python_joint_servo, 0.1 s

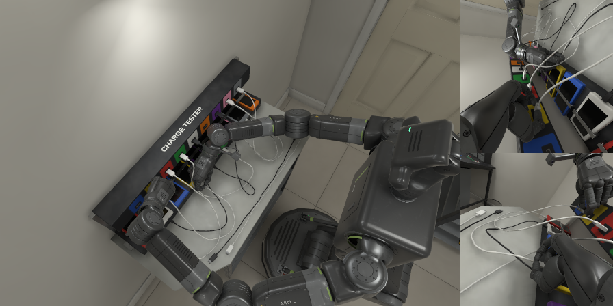R joints 71 1 -60 52 90 -62 -40, 556 125 55, -8 22 -97, 22 95 20, 0, tips 17 40 107, 19 53 109, 7 45 63, -10 43 56, -22 42 51. L joints 77 41 -52 63 104 -69 -104, 655 246 187, 67 -14 -73, 21 98 0, 4, tips 19 -34 106, 18 -60 108, 7 -46 62, -10 -43 56, -22 -41 51. Torso joints 279. Base. Camera 280 422 1049, 22 -42 -88, -89 -45 -1
right.servo_j([1.237, 0.025, -1.052, 0.903, 1.578, -1.080, -0.695])
right.gripper.move(0.000)
right.move_thumb(0.017, 0.040, 0.107)
right.move_index(0.019, 0.053, 0.109)
right.move_middle(0.007, 0.045, 0.063)
right.move_ring(-0.010, 0.043, 0.056)
right.move_little(-0.022, 0.042, 0.051)
left.servo_j([1.350, 0.717, -0.907, 1.108, 1.820, -1.207, -1.808])
left.gripper.move(0.004)
left.move_thumb(0.019, -0.034, 0.106)
left.move_index(0.018, -0.060, 0.108)
left.move_middle(0.007, -0.046, 0.062)
left.move_ring(-0.010, -0.043, 0.056)
left.move_little(-0.022, -0.041, 0.051)
torso.move(0.279)
base.move(0.000, 0.000, 0.000)

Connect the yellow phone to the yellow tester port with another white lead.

right.servo_j([1.248, 0.012, -1.042, 0.854, 1.589, -1.090, -0.724])
right.move_thumb(0.022, 0.066, 0.085)
right.move_index(0.025, 0.028, 0.086)
right.move_middle(0.007, 0.044, 0.063)
right.move_little(-0.021, 0.042, 0.052)
left.servo_j([1.350, 0.714, -0.912, 1.107, 1.820, -1.200, -1.808])
left.gripper.move(0.000)
left.move_thumb(0.019, -0.044, 0.100)
left.move_index(0.020, -0.050, 0.102)
left.move_little(-0.021, -0.042, 0.051)
